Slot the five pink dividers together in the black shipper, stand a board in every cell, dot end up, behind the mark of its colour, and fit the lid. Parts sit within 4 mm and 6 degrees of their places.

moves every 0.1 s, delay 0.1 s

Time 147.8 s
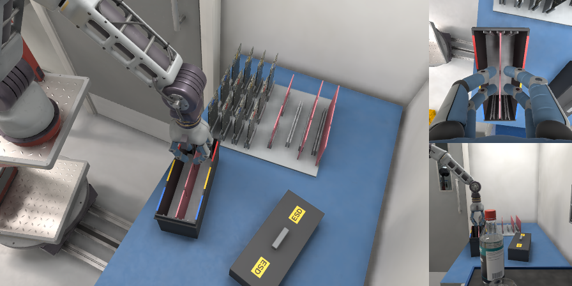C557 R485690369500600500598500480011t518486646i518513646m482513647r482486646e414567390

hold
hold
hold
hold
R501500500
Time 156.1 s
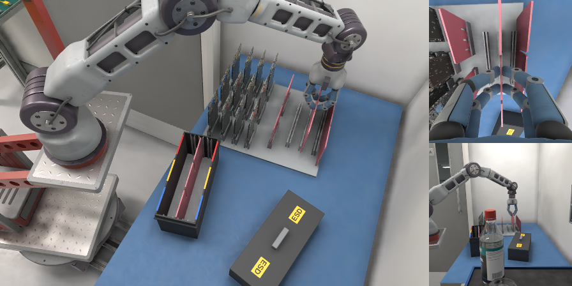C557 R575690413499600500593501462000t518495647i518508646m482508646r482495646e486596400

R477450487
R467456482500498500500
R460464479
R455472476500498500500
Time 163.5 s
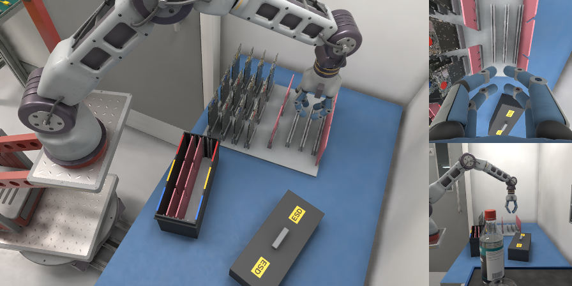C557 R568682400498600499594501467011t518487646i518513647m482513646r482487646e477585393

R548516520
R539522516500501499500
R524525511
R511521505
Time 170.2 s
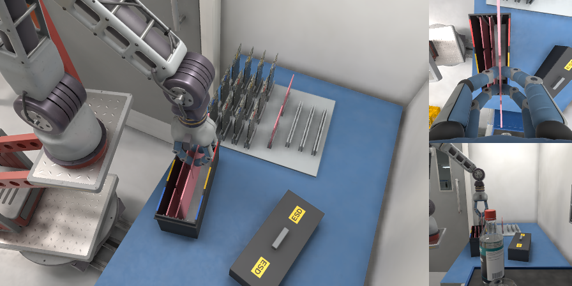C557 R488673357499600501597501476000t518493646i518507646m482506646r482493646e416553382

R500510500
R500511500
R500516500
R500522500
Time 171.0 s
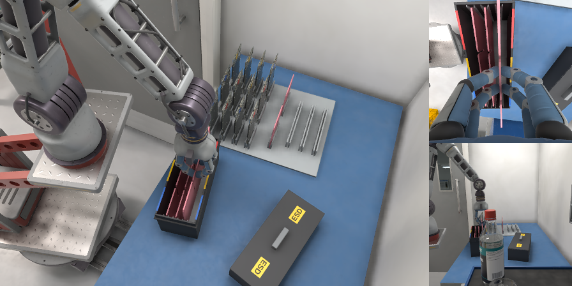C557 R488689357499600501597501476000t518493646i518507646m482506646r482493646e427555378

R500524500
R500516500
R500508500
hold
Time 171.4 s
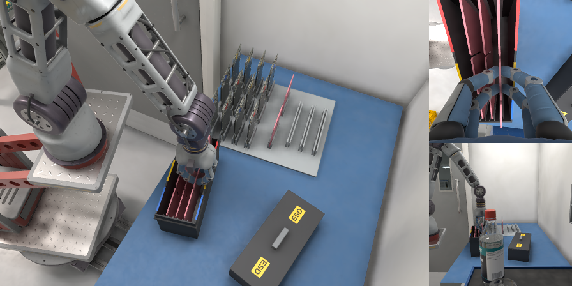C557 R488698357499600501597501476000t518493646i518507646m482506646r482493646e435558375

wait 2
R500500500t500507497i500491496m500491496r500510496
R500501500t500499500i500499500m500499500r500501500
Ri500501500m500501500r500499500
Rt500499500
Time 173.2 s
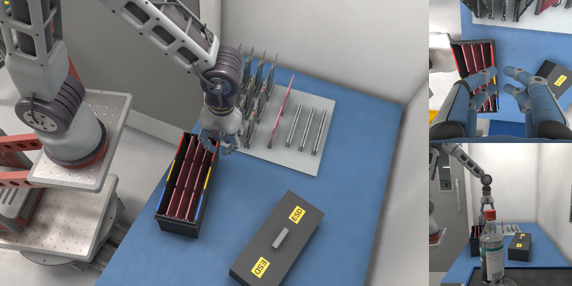C557 R505680371499600500596501473010t518487646i518513646m482513646r482487646e431556382

R544502538500503500500
R544503537501503500500
R544503537501504499500
R544504537501504499500
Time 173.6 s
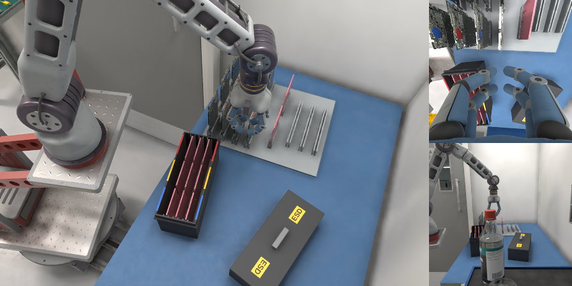C557 R523680387499600500595501468010t518487646i518513646m482513646r482487646e445561387

R544508537500503499500
R542513535500503500500
R536520530
R527525523501502500500
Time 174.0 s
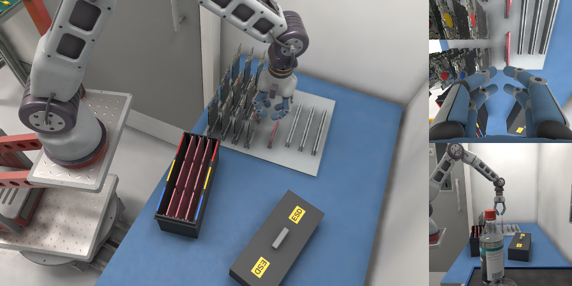C557 R540684401499600499593501464010t518487646i518513646m482513646r482487646e459570393

R516525514
R508521506500501499500
R503513501
R501508500
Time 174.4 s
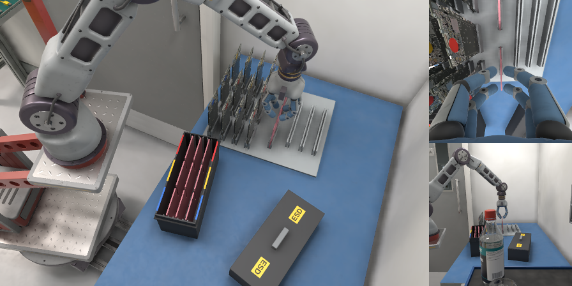C557 R546694406499600499593501462010t518487646i518513646m482513646r482487646e469577396

R499503500
R499502500
R500501500
hold
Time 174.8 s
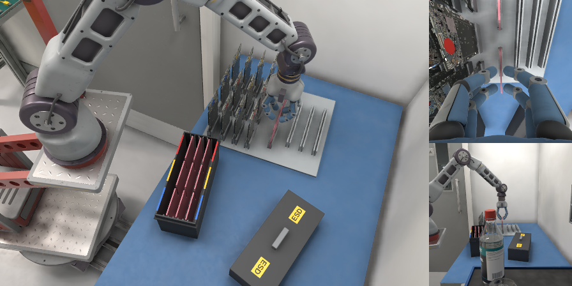C557 R546695406499600499593501462010t518487646i518513646m482513646r482487646e469578396

hold
hold
R500505500
R501511500
R501516499
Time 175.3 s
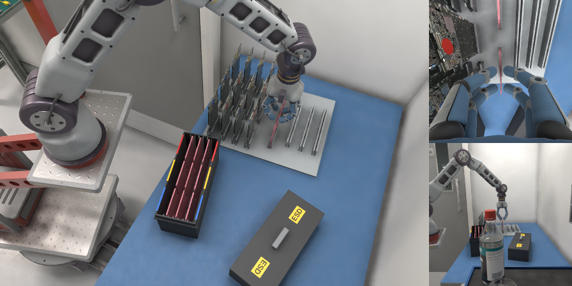C557 R546697406499600499593500462010t518487646i518513646m482513646r482487646e470578396

R500517499
R499516500
R500513501
R500507500
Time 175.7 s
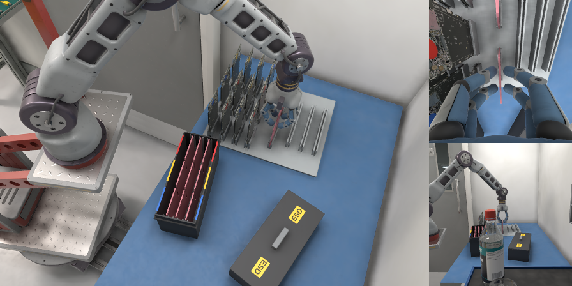C557 R546703406499600499593501462010t518487646i518513646m482513646r482487646e473581397

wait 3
Rt500501500i500499500m500499500r500501500
R500501500t500504500i500495500m500496500r500504500
hold
Rt500504500i500495500m500496500r500504500
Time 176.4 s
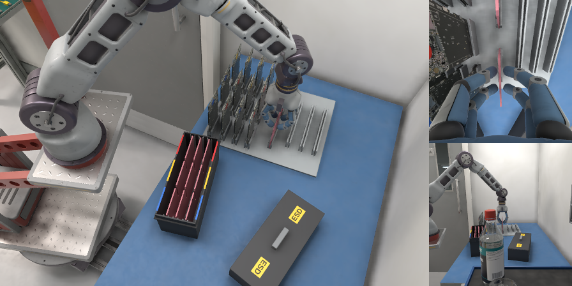C557 R546704406499600499593500462008t518488646i518512647m482512646r482488646e474582397

Rt500504500i500495500m500496500r500504500
Rt500504500i500495500m500496500r500504500
Rt500499500i500500499m500501500r500502500
Rt500505498i500492496m500493497r500507497
Rt500510495i500485492m500486493r500514493
Rt500514493i500479489m500481490r500519490
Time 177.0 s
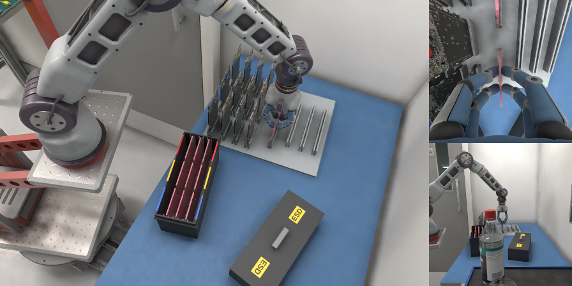C557 R546704406499600499593500462000t518492647i518508647m482508646r482492647e474582397

hold
R500496500i500481490
R500489500
R500479500
R500470500
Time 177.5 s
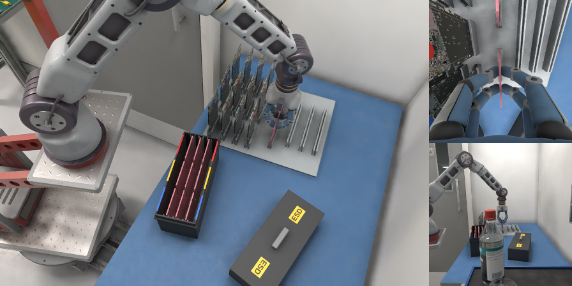C557 R546703406499600499593500462000t518493646i518507646m482507646r482493646e473581397

R496463497500501500500
R489459491500504500500
R480460483500509500500
R472467476500514500500
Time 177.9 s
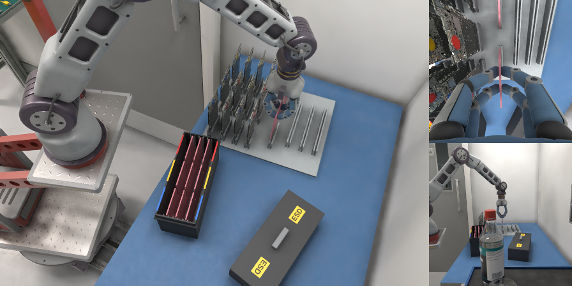C557 R545689405500600499592500460000t518493646i518507646m482507646r482493646e466574395

R468476472500518501500
R467484471500520500500
R468489472500520500500
R468491473500520500500
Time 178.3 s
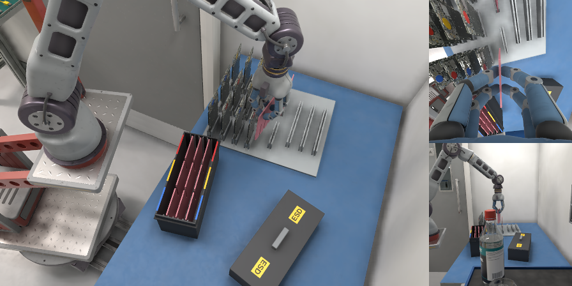C557 R533678394500600500580500440000t518493646i518507646m482507646r482493646e452565390

R470493474500520501500
R471493475500520501500
R472494476499519500500
R472493476499519500500
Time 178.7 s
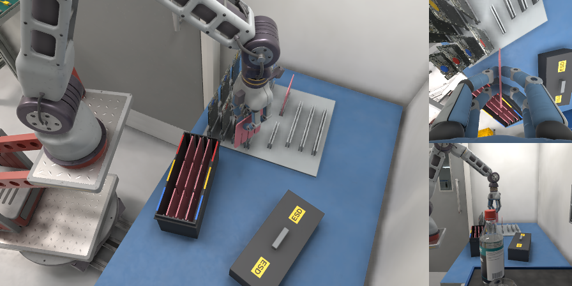C557 R520675383499600500561500420000t518493646i518507646m482507646r482493646e441560386

R473493476500520500500
R473493476500520500500
R472493476500520500500
R471493475500520501500
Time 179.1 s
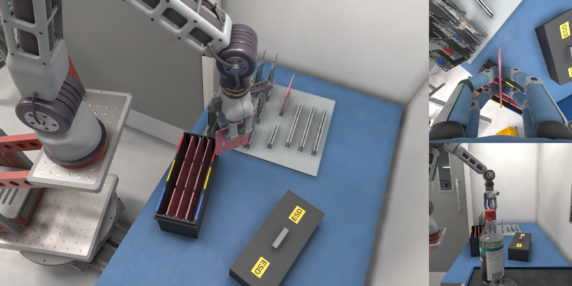C557 R509672374500600500536500407000t518493646i518507646m482507646r482493646e430556384

R470493475500520501500
R470493474499519500500
R468492473499519500500
R466493471500519500500
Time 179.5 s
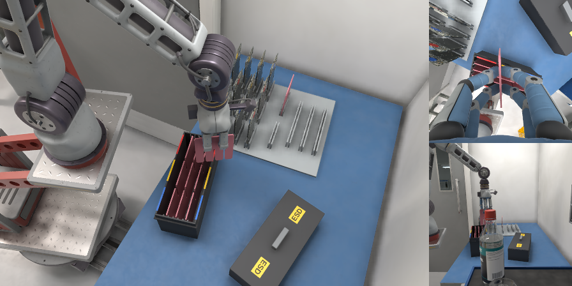C557 R497669364500600500509500400000t518493646i518507646m482507646r482493646e420554383

R466496471500519501500
R468502472499517501500
R475509477499513500500
R485515486500508500500
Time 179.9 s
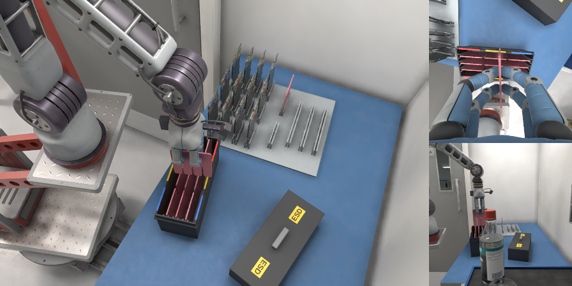C557 R484667352500600500483500401000t518493646i518507646m482507646r482493646e411552383

R494514494
R498510498
R499505499499500500500
R500503500
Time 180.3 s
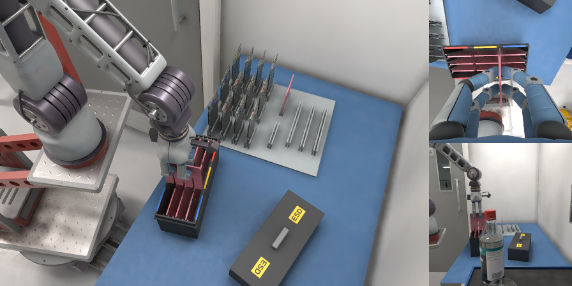C557 R479672348500600500476500403000t518493646i518507646m482507646r482493646e411552382

hold
hold
hold
R500504501
R500508502
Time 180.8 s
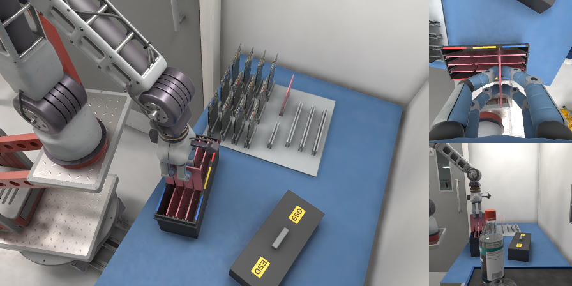C557 R479673348500600499476499403000t518493646i518507646m482507646r482493646e412552382

R500510501
R500509500
R500510500
R500510500
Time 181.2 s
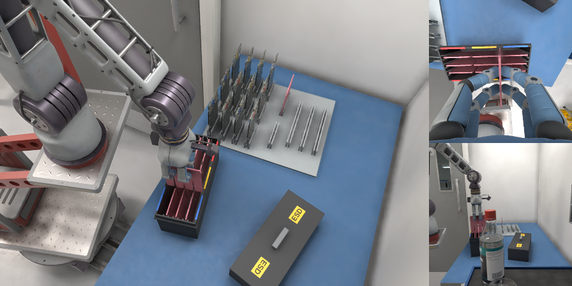C557 R479677349500600499476499403000t518493646i518507646m482507646r482493646e414553381

R500512500
R500515500
R500523500
R500530500
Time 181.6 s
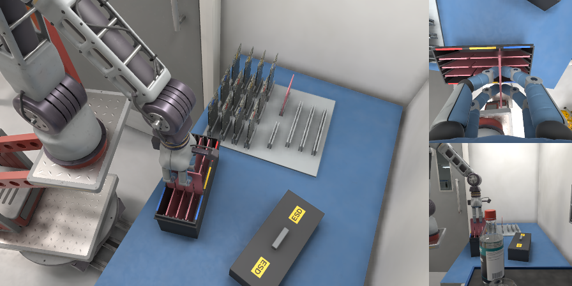C557 R479681349500600499476499403000t518493646i518507646m482507645r482493646e417553379

R500533500i500482491m500484493
R499532500
R499525500
R500518500
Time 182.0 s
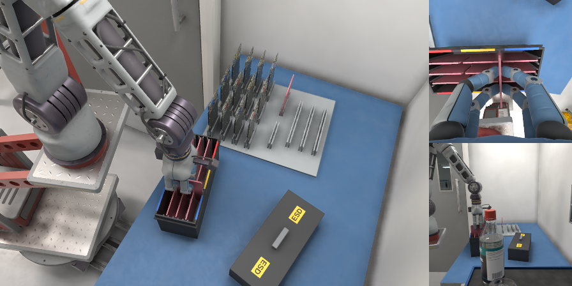C557 R479692349500600499476499403000t518493646i518507646m482507646r482493646e426556375

R500510500
hold
hold
Rm500483492
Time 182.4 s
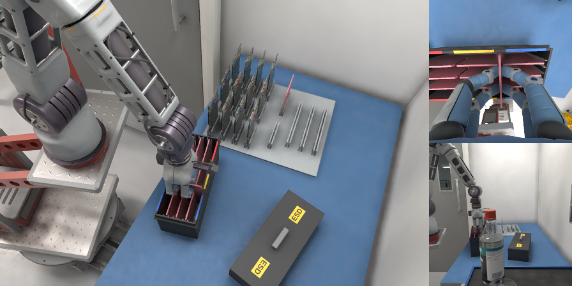C557 R479697349500600499476499403000t518493646i518507646m482507646r482493646e429557373

hold
Rt500506497i500490496m500491496r500509496
R501502500t500501500i500499500m500499500r500501500
Rt500499500i500501500m500501500r500499500
hold
Rt500499500i500501500m500501500r500499500
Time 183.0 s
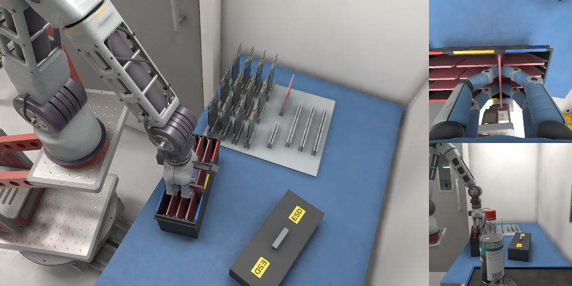C557 R479697349500600499476499403000t518492647i518508647m482508646r482492646e430557373

Rm500501500r500499500
R500497500t500496499i500504499m500505500r500495500
R500490500t500496499i500504499m500505500r500495500
R500481500
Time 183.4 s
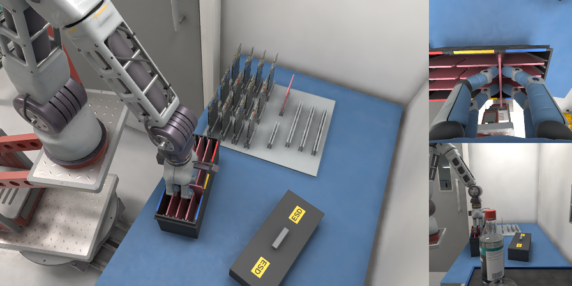C557 R479696349500600499476499403005t518489646i518510646m482511646r482490646e430557373

R500476501t500498501i500503501
R501479504m500501501r500499501
R502488508
R502498509r500499501
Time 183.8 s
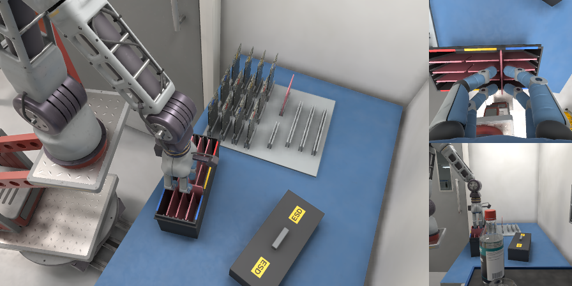C557 R479688350500600499476499403011t518486647i518514647m482514646r482487646e423555377

R501504507
R501508503
R501510501
R500513500
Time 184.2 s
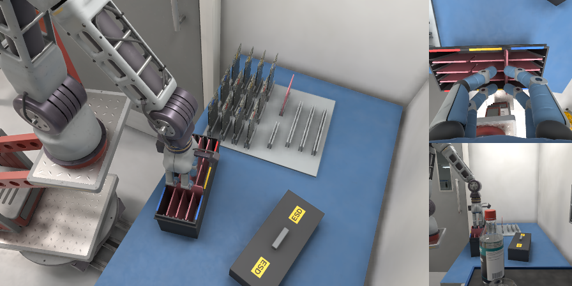C557 R480690352500600499476499403011t518486647i518514647m482513646r482486647e423555377

R500514500
R500515500m500502501
R500514500i500502501
R500513500m500503501
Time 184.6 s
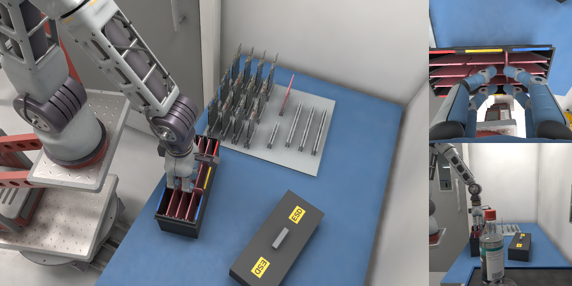C557 R480695352500600499476499403010t518486647i518513646m482512646r482486647e427556376

R500511500
R500509500i500502501
Rm500503501
Rm500503501
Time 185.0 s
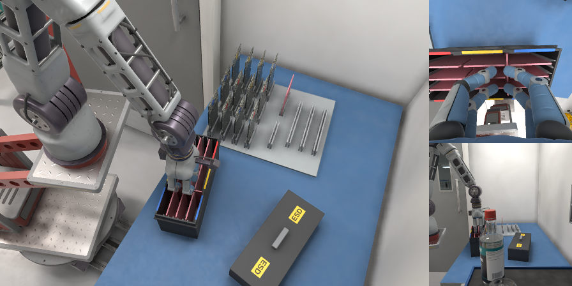C557 R480697352500600499476499403011t518486647i518513646m482513646r482488646e430557374

Rr500497501
Ri500503501m500504501
Rr500496502
R500501500t500499500i500504502m500505501r500495502
R500494500i500504502r500494502
R501484502i500504502m500505501r500494502
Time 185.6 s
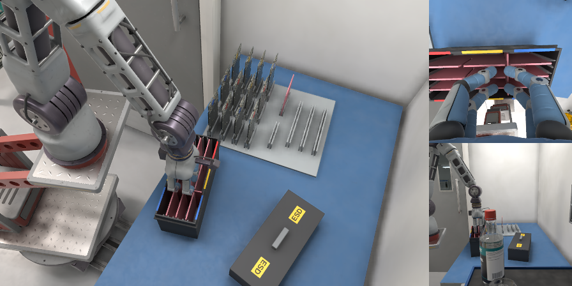C557 R480697352500600499476499403013t518486647i518515647m482515646r482486646e430557374

R504472505501499500500t500499500i500501500m500501500r500499500
R512468513501496500500i500499499m500498500r500501500
R522471524500492500500i500498499r500502500
R531479534500488500500r500502500
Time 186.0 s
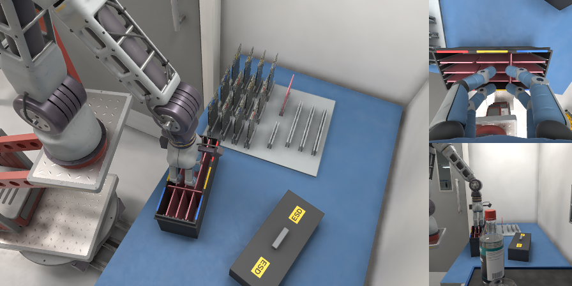C557 R483686356500600500479500402015t518485647i518516647m482517647r482483647e423555378

R536487540500485501500
R539493542500483501500
R539496543501481500500
R538497542501480499500
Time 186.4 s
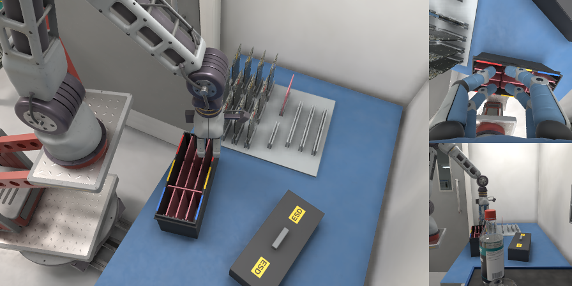C557 R498681372499600499501499400015t518485647i518516647m482516647r482485647e427555383

R537497541501480500500
R537497539501480500500
R536497538501480500500
R535497538500480499500
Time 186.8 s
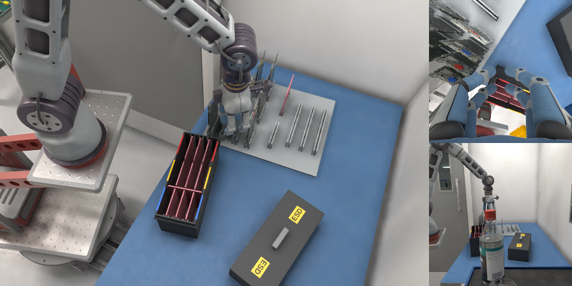C557 R513680388499600499529500404015t518485647i518516647m482515647r482485647e437558387

R534497538500480499500
R534497537501480500500
R534497537501480500500
R534497538501480500500
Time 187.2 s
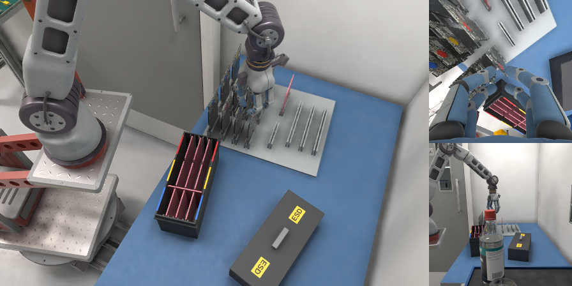C557 R527679403499600499555500416015t518485647i518516647m482515647r482485647e447563393

R535497539500480500500
R537499539500481500500
R538501541500481500500
R538506541501481499500
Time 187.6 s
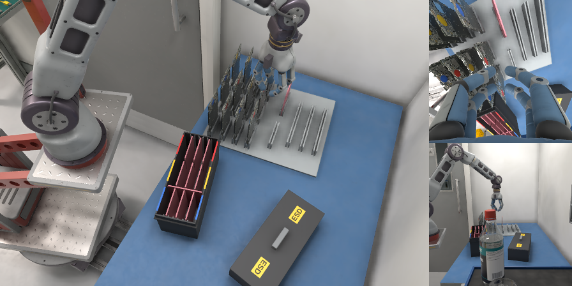C557 R542678419499600499575500434015t518485647i518516647m482515647r482485647e459570400

R538512541501482499500
R534519536501484500500
R527528530500486500500
R517530520500489500500
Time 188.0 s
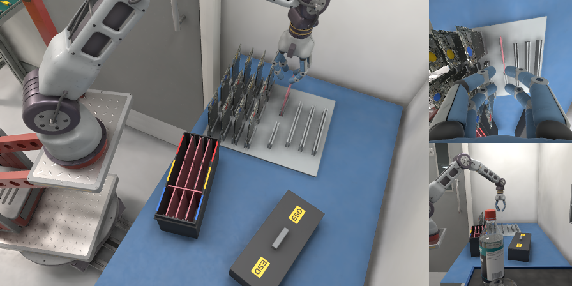C557 R556684435499600499589501455015t518485647i518516647m482515647r482485647e472582409

R509527510500494499500
R504519503501497499500
R501511501
R500506500
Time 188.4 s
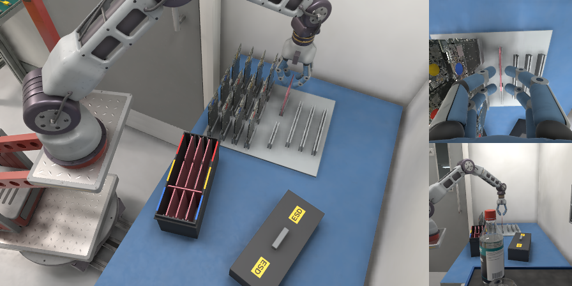C557 R560694439499600500593501463015t518485647i518516647m482515647r482485647e478590413

hold
R500502499
hold
hold
hold
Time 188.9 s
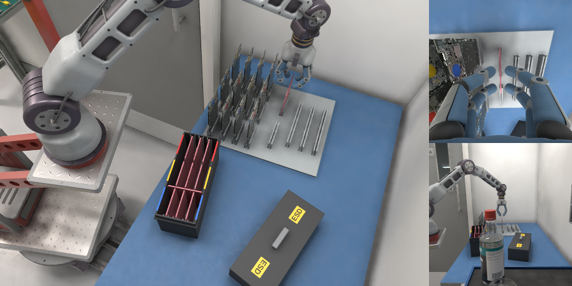C557 R560695439499600500593501463015t518485647i518516647m482515647r482485647e479591412

R500506500
R500512500
R500517500
R500517500
R500516500
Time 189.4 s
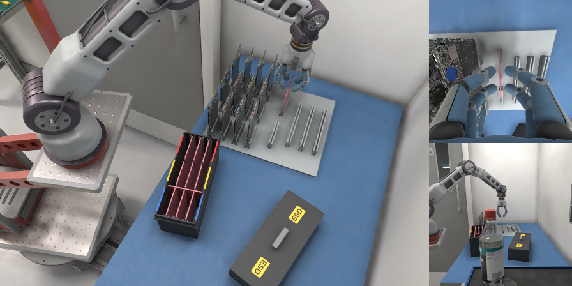C557 R560699439499600500593501462015t518485647i518516647m482515647r482485647e480592413

R500513500
hold
R500503500
hold
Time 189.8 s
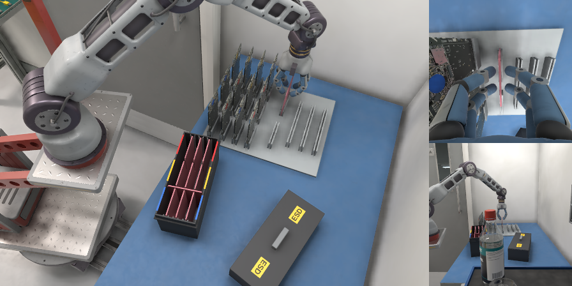C557 R559704438499600500593501463015t518485647i518516647m482515647r482485647e481594413

hold
R500501500t500504500i500496500m500496500r500505500
R500502500t500505500i500494500m500494500r500506500
Rt500505500r500506500
Rt500505500i500494500m500494500r500507500
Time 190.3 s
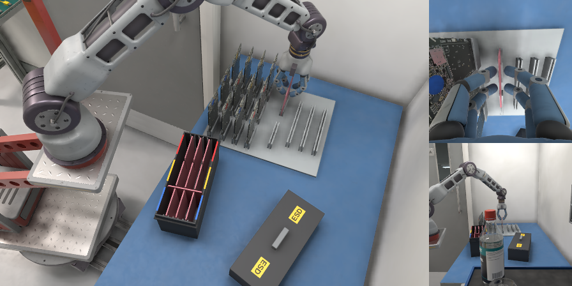C557 R560705439499600500593501463009t518488647i518513647m482513647r482488647e481594413

Rt500505500i500494500m500494500r500506500
Rt500505500i500494500m500494500
Rt500503498i500495497m500495497r500506496
Rt500508495i500488493m500487493r500514492
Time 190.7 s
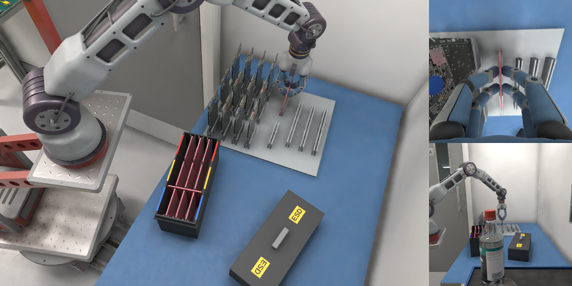C557 R560705439499600500593501462000t518492648i518508648m482508648r482492648e481594413

Rt500512493i500481489m500481489r500521488
Rt500513494i500481490m500480490
Rt500512494m500481490
R500496500
R500489500
R500479500
